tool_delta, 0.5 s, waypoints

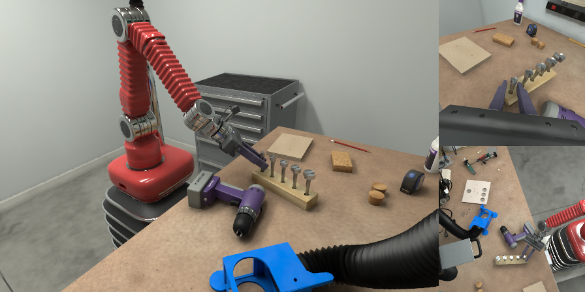R 127 456 760, 75 67 1, 2 -1 -100, 28. Camera 524, -2 45 89, 100 5 0

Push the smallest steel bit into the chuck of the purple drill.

R500500500500500500472
